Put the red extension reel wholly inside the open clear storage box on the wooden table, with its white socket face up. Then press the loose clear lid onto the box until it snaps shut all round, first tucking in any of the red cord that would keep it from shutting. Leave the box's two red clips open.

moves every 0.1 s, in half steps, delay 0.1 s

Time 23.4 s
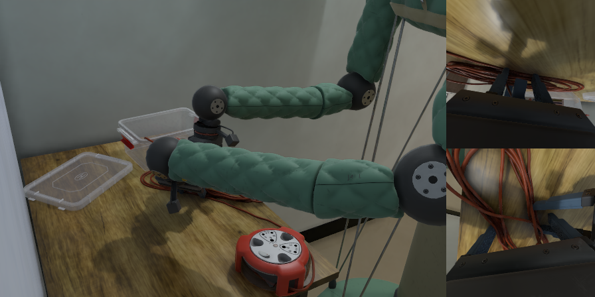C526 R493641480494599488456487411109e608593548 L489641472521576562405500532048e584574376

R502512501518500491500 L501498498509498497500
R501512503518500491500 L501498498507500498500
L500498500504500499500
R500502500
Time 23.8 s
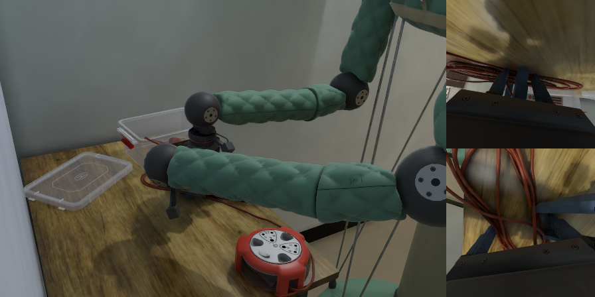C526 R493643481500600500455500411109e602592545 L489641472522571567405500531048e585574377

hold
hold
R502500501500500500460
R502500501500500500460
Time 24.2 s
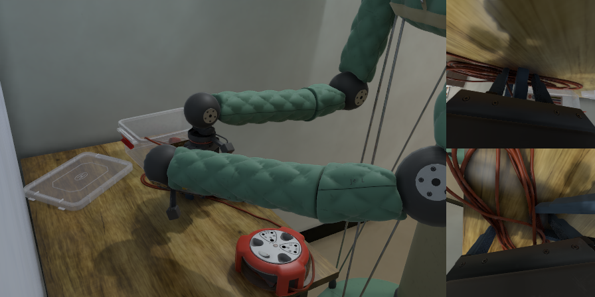C526 R493643481500600500455500411103e602592545 L489641472522571567405500531048e585574377

R502500501500500500460
R501500503500500500460
R501500503500500500490
R501500503500500500490
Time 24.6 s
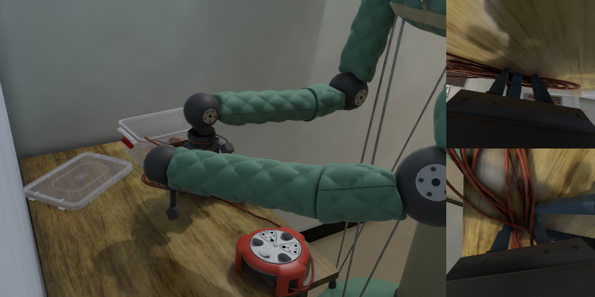C526 R493643480500600500455500411042e602592545 L488641471522571567405500531048e585574377

R501500503499500502490
R502500501499500502490
R502500501500500500490
R500500500500500500490
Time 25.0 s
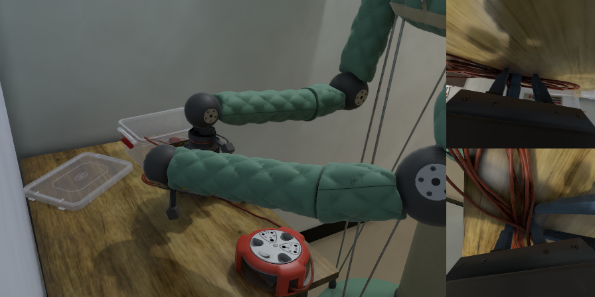C526 R493643480500600500455500411043e602592545 L488641472522571567405500531048e585574377

R501500503500500500490
R501500503500500500490
R502500501500500500490
R502500501500500500490
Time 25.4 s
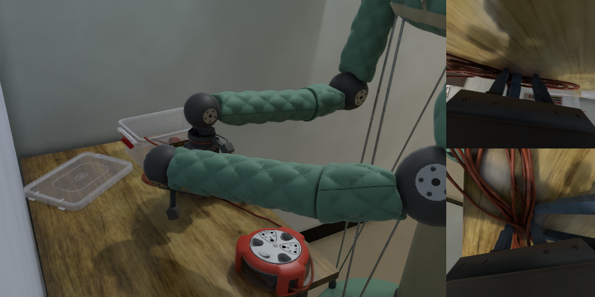C526 R493643480500600500455500411025e602592545 L488641471522571567405500531048e585574377

R501500503500500500490
R501500503497500501490
R502500501497500501490
R502500501500500500490
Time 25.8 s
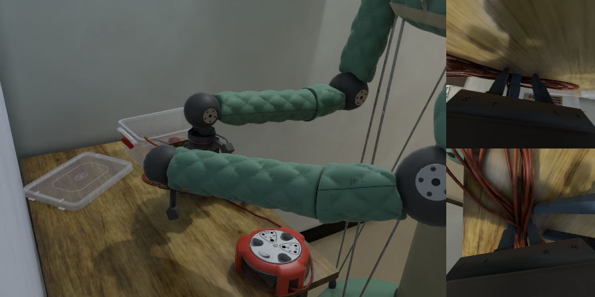C526 R493643480500600500455500411024e602592545 L488641471522571567405500531048e585574377

R502500501500498500490 L499494496
R502500501500498500490 L496486486
L495470471
L493454449498498499500
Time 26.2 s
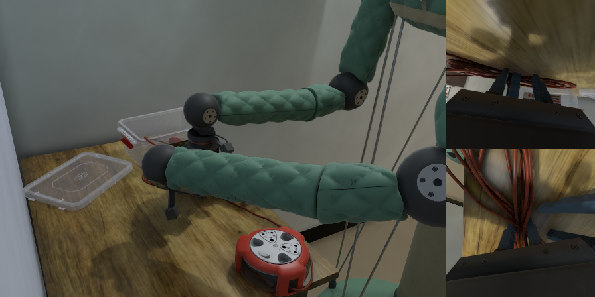C526 R493643480500600501455501411024e602592545 L488638468522571567405500531048e586573374

L504444432494494500500
L521442418487488500500
L539448414485482499500
L548450411484480499500
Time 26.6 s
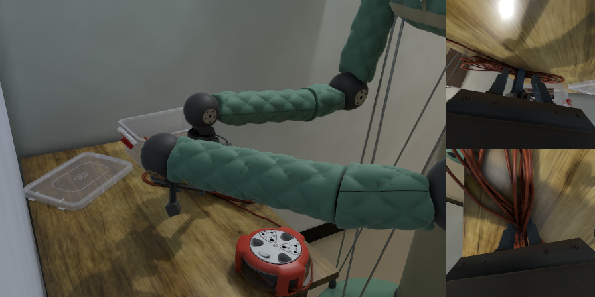C526 R493643480500600501455501411024e602592545 L491627451516576563403502523048e593568359

L552452412481478500500
L553456416481478500500e556460419
R501500503 L557464411479478499504
L562474409480478498500
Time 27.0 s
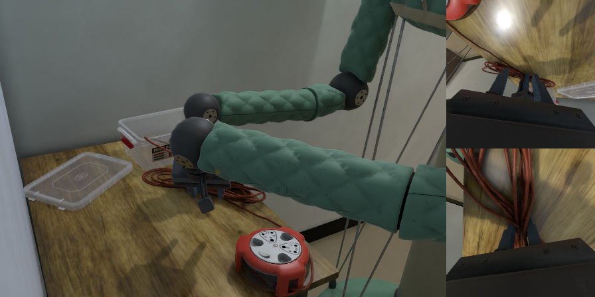C526 R493643480500600501455501411023e602592545 L502618432506585553400504506048e607560340

L567488412482478498510
L570500414481478500500
L572510414481478500517
L574518417482478498500
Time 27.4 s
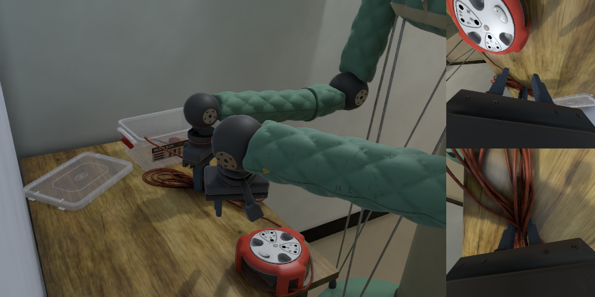C526 R493643480500600501455501411023e602592545 L517618413499591541401504489053e624550326

L576520417480478498520
L575522419479478499500
L572520423481480500506
L568518428484482499500e550446462
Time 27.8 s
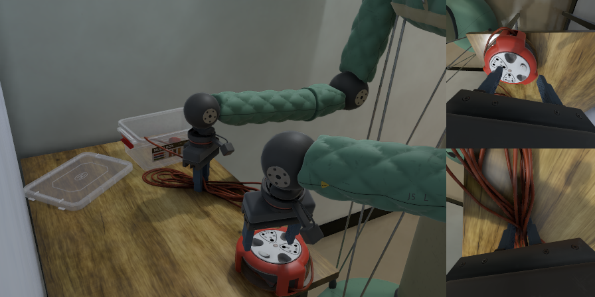C526 R493643480500600501455501411023e602592545 L532623395494596527404502472079e639539316

L553514442487484500500e535454471
L536508461491490501500
L521504480494494500500
L510500495
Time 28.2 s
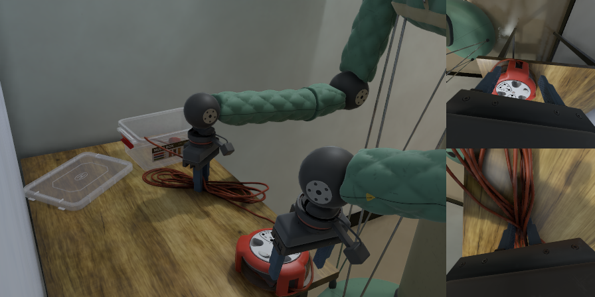C526 R493643480500600501455501411023e602592545 L541626386492598520407500464079e646531312

hold
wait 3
L503496503
L503494503
hold
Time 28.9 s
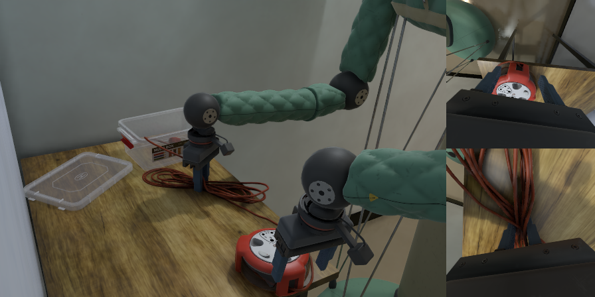C526 R493643480500600501455501411023e602592545 L541626386492598519407500464079e646531312

hold
hold
L501506504
L499516508
